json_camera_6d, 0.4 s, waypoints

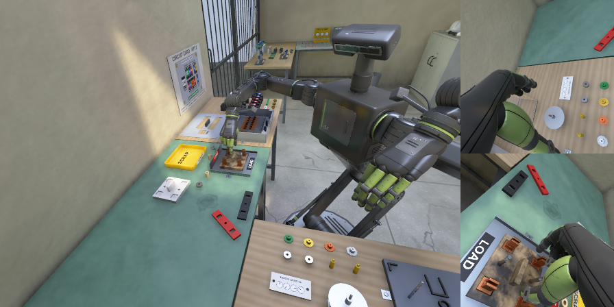R 15 -29 1066, 7 81 58, -29 57 -77, 39, tips 15 10 125, 15 84 126, 6 43 75, -10 40 66, -21 39 60. L 326 78 476, 8 81 58, 93 -27 25, 96, tips 15 12 123, 21 -106 124, 4 -106 125, -13 -107 122, -28 -104 102. Base. Camera 1537, -8 -81 -58
{"right": {"position": [0.015, -0.029, 1.066], "rotation": [0.955, 0.110, -0.275, -0.288, 0.571, -0.769], "gripper": 0.039, "thumb": [0.015, 0.010, 0.125], "index": [0.015, 0.084, 0.126], "middle": [0.006, 0.043, 0.075], "ring": [-0.010, 0.040, 0.066], "little": [-0.021, 0.039, 0.060]}, "left": {"position": [0.326, 0.078, 0.476], "rotation": [-0.360, -0.517, 0.777, 0.929, -0.274, 0.248], "gripper": 0.096, "thumb": [0.015, 0.012, 0.123], "index": [0.021, -0.106, 0.124], "middle": [0.004, -0.106, 0.125], "ring": [-0.013, -0.107, 0.122], "little": [-0.028, -0.104, 0.102]}, "base": [0.000, 0.000, 0.000]}

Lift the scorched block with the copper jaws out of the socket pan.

{"right": {"position": [0.022, 0.009, 1.093], "rotation": [0.957, 0.105, -0.269, -0.279, 0.573, -0.771], "gripper": 0.040, "thumb": [0.015, 0.009, 0.125], "index": [0.015, 0.085, 0.126], "middle": [0.006, 0.043, 0.075], "ring": [-0.010, 0.040, 0.066], "little": [-0.021, 0.039, 0.059]}, "left": {"position": [0.326, 0.078, 0.476], "rotation": [-0.360, -0.518, 0.776, 0.929, -0.275, 0.248], "gripper": 0.096, "thumb": [0.015, 0.012, 0.123], "index": [0.021, -0.106, 0.124], "middle": [0.004, -0.106, 0.125], "ring": [-0.013, -0.107, 0.122], "little": [-0.028, -0.104, 0.102]}, "base": [0.000, 0.000, 0.000]}
